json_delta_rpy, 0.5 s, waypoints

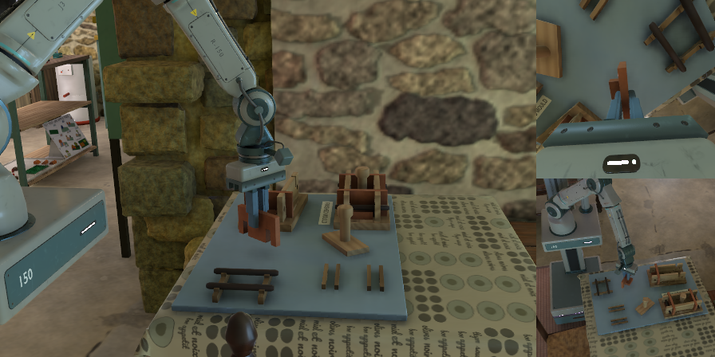R 429 332 820, 0 0 -100, -62 -79 0, 11. Camera 652 -784 1249, -17 94 -29, 99 17 -3

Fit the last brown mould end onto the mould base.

{"arm": {"position": {"x": -2.0, "y": 106.4, "z": 50.7}, "rotation": {"roll": -0.2, "pitch": 0.0, "yaw": 12.8}, "grip": 0.00}}
